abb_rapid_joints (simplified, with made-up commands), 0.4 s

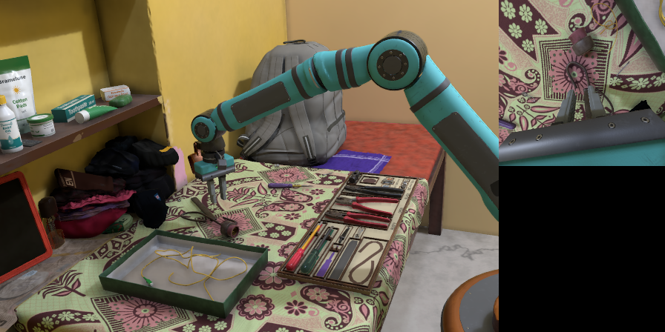R joints 39 34 80 0 66 30, 758 -560 92, 0 1 -100, 94 35 0, 24. Base. Camera 932 830 725, -18 -91 -36, -97 23 -8
MoveAbsJ [38.8,34.4,79.8,0.2,65.8,30.5], v10, fine, tool0;
g_MoveTo 23.8;
Set_base [0.0,0.0,0.0];

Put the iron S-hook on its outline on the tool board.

MoveAbsJ [38.6,37.4,77.4,-0.1,64.9,27.3], v100, fine, tool0;
Set_base [0.1,0.0,0.0];
